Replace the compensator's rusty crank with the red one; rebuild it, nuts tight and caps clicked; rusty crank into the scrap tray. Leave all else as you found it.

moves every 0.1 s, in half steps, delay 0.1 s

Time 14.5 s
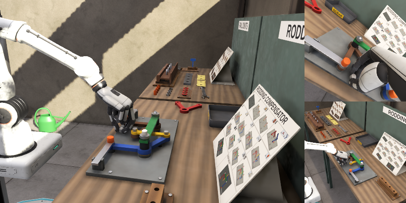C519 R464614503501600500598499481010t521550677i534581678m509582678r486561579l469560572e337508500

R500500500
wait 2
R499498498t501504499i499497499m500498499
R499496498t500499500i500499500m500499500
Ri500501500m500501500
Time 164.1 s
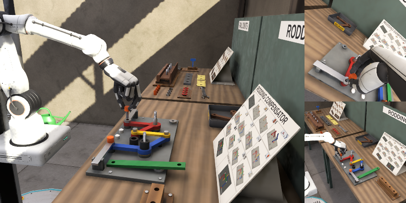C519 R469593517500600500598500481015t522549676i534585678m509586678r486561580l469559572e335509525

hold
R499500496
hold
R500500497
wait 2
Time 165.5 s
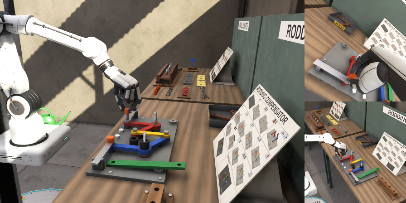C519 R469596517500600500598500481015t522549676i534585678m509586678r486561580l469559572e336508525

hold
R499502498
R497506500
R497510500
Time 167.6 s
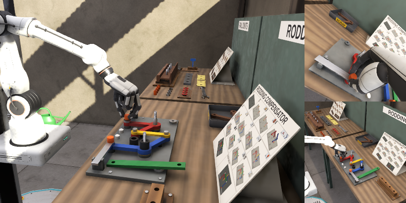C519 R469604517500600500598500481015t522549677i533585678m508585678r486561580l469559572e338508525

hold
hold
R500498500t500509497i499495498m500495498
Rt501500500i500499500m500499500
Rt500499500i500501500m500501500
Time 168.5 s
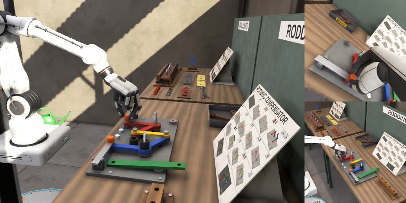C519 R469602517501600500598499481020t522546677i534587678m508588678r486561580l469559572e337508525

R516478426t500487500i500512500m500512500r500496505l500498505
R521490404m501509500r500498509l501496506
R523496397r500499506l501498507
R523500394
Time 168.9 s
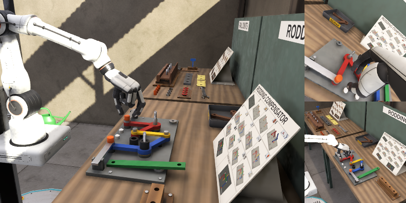C519 R473596503500600500598500481043t522535677i534598678m508599678r486557586l469557577e342508526

R523504394r500500503l500501504
R519514405r500500503l500500503
R517528418r500500503
R510546453r500500503l501499501
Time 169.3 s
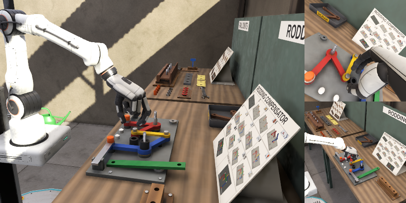C519 R478597481500600501598500481046t522533677i534600678m509600678r486557591l469556583e354507523

R503552485
R496536501
R497512503
hold
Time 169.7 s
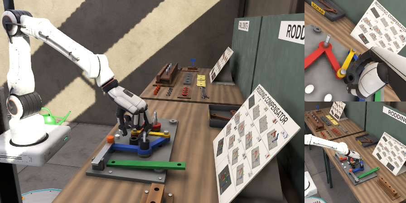C519 R479607475500600500598500481046t522533677i534600678m509600678r486557594l470555584e360508520

hold
R498498501
hold
R498498501
hold
R498498501
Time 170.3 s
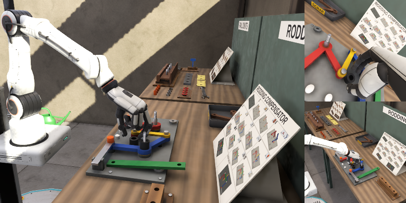C519 R479607475500600500598500481046t522533677i534600678m509600678r486557594l470555584e359507520

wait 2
R500516500t500504500i500497500m500497500
R502532499t500506500i500495500m500495500
R500530500t500506500i500495500m500495500
R500514500t500505500i500495500m500495500
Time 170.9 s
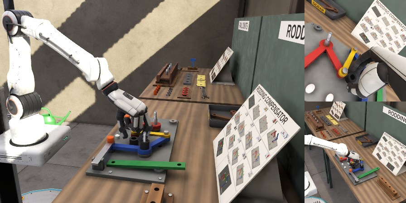C519 R480611475500600500598500481038t522537677i534596678m509596678r486557594l470555584e361508519

R498504501t500505500i500495500m500495500
Rt499505500i500495500m500495500
Rt499500500i500495500m500495500
Rt500502499i500499499m500499499
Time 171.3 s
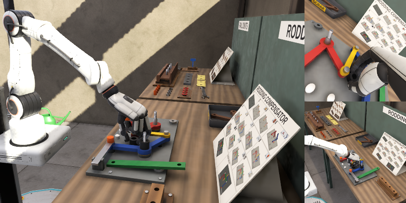C519 R480612475500600500598500481029t522541677i534591678m509592678r486557594l470555584e361508519

Rt501509497i499497499m500496498r500500498l500500499
Rt502518495i499495498m500494497r500500496l501500496
Rt502520495i499492498m499491497r500500496
R499494498r500500496l501501496
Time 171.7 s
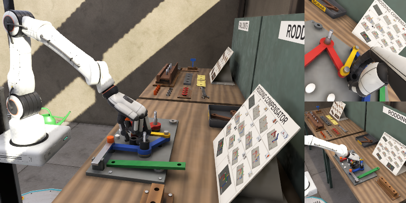C519 R480612475500600500598500481027t522542676i534590678m509591678r486557592l470555583e361508519

R499478498r500500496l501501496
R500456500m500490496r500500496
R500432500t501517495r500501496l500501497
R500416503i498491497r499501496l500501497
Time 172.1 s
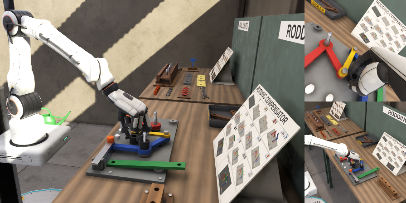C519 R480606475500600500598500481026t522543676i534590678m509591678r486557586l470557577e359507520

R505410509
R512418521r499501496l500501497
R526438543
R540460566
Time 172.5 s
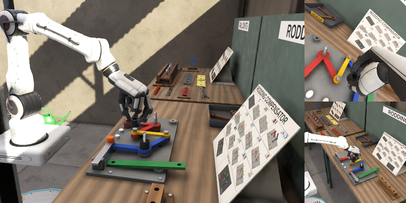C519 R482588478501600499598499480026t522543676i533590677m509591678r486558582l469558574e356507522

R549480579i499492498r500502499l500501499
R550494584
R551500585
R549500582r500502499
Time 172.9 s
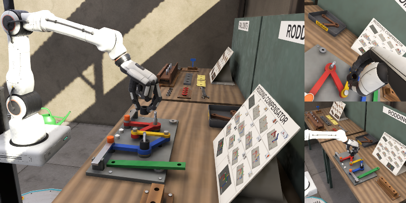C519 R492585496500600499598500480026t522543676i534590678m509591678r486560580l469559573e361508522

R542506572
R534512558
R517512533
R503508510
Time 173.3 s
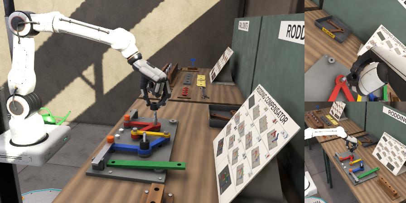C519 R501587511500600499598500481026t522543676i534590678m509591678r486561579l469559572e367508522

R497502497
hold
hold
hold
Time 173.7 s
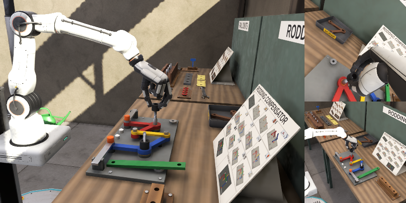C519 R501588511500600500598500481026t522543676i534590678m509591678r486561579l469559572e366508522

R497498500
hold
R497504500
R497512500
R497522500
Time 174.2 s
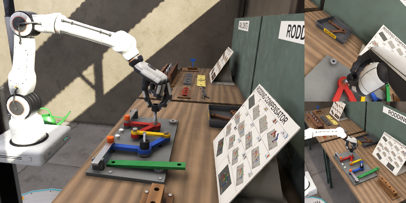C519 R501590511500600500598500481026t522543676i534590678m509591678r486561579l469559572e367508522

R498528501
R498536501
R497540500
R497536500
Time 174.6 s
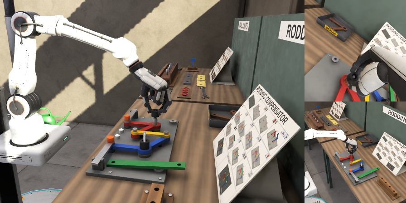C519 R501596511500600500598500481026t522543676i534590678m509591678r486561579l469559572e368509522

R497532500
R497526500
R497522500
R497510500
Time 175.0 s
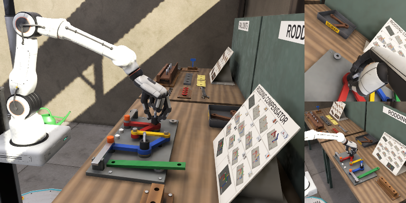C519 R501604511500600500598500481026t522543676i534590678m509591678r486561579l469559572e370509522

R497502500
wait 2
Rt501513496i499494498m500493497
R499496498t500504499i500498499m500497499
Rt500499500i500501500m500501500
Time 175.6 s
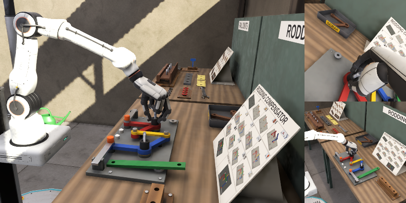C519 R501605511500600500598499481026t522543676i534590678m509591678r486561579l469559572e370509522

R497494500t500499500m500501500
R497484500t500499500i500502500m500502500
R499468498t500498500i500503500m500502500
R499450498t500494500i500506500m500505500r500499502l500499502
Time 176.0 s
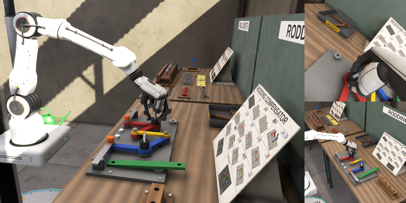C519 R501604511500600500598500481030t521541676i534592678m509593678r486561579l469559572e370509522

R498440494500502500500t500492500i500507500m500507500r500500505l500500504
R494442471502516499500t500494500r500498505l500498504
R491452440502534499500r500497509l501497508
R488472415500548497500
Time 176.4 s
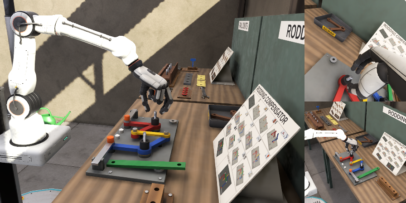C519 R501592508501600500597499476045t521534676i534599678m509600678r486560584l468558576e366508522

R487490404499556498500r499501505l500501504
R485500399499558498500r500500503l501500502
R486500397499558498500r500500503l501500502
R484500395499558498500r500499502
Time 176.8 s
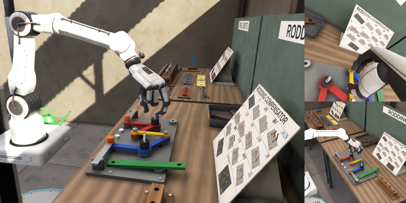C519 R499588489503600501580498440046t521533676i534600678m509600678r486559591l469557582e367508521

R484500395499560498500r500499501l501499501
R484500398499560498500r500499501
R487502398499558498500l500500501
R487502398499558498500
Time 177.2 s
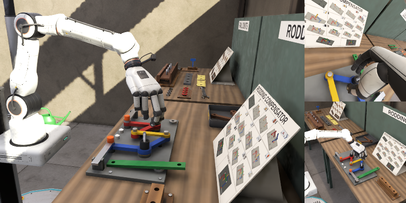C519 R495588463506600501541498409046t521533676i534600678m509600678r486557594l470555584e377511517

R484502398499558498500
R485510399500558497500
R488524405502554499500
R489550428500542500500
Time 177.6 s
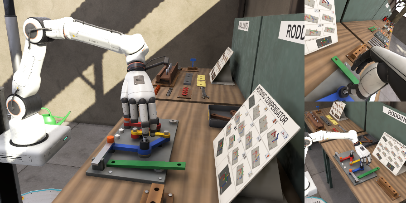C519 R493589444508600499504499400046t521533676i534600678m509600678r486557594l469556585e385515512

R492570457499526498500
R496578480
R496570493
R497540500498500501500
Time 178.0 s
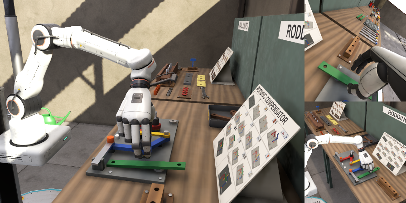C519 R492602433509600499482500402046t521533676i534600678m509600678r486557594l469556585e394520506

R498512501
hold
hold
R497516503t500503500i500499500m500497500
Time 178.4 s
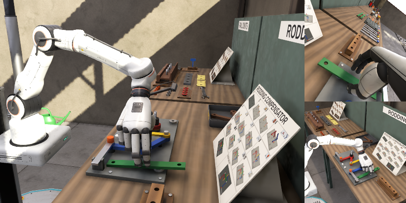C519 R492608433508600498482500402046t521533676i534600678m509600678r486557594l469556585e395521505

R496532501t500508500i500493500m500491500
R497530500t500511500i500489500m500488500
R500512500t500505500m500494500
R498502501t500499500i500496500m500496500
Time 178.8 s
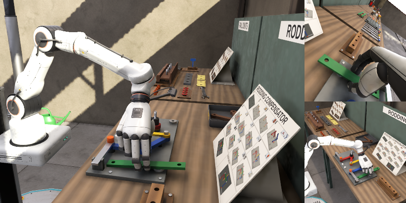C519 R492613433508600498482500402030t521540677i534591678m509591678r486557594l469556585e396522505

Rt501507498i499498499m500496498r500500499l501500499
Rt503525493i498492497m499489495r500501496l501500497
Rt504539487i497485495m499484493r500500496l501501496
Rt504539486i498484495m499483493r500500496l501501496
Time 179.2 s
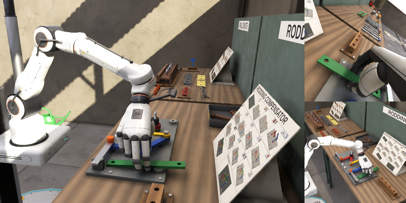C519 R492613433508600498482500402027t521541676i533589677m509589678r486557593l470556584e396522505

Ri498483495m499482493r500500496l501501496
Rt504534488i498484495m499483493r500500496
Rt504531489i498485495m499484493r500501496l500501497
Rt503528491i498487496m499485494r500501496l500501497
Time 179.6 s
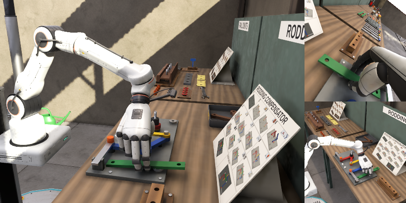C519 R492613433508600498482500402026t521543676i533589677m509590678r486557587l470557579e396522505

R498496501t503525492i499488497m499487495r500501496l500501497
R498484501t503524493i499489497r499501496l500501497
R497466500t502522493i499490497m499488495r499501497l500501497
R499440498t502521494m500489496r499502498
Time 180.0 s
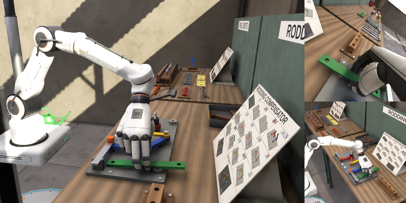C519 R492613433508600498482500402026t521542676i534590678m509590678r486558582l470558575e396522505

R498418501t501519494i499491497r500502498
R500404506500496500500m500490496l500500499
R499404511500490500500t501519495r500502499
R499426524498478501500m499489496
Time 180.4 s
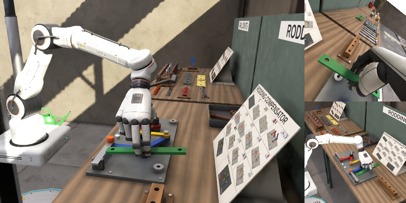C519 R492598433508600498483500401027t521542676i534590678m510590678r486560580l469559573e393519507

R503454537498468501500t502521494i498490497m499488495
R502478543498464501500
R502490543498462501500
R502494543498462501500m499489496
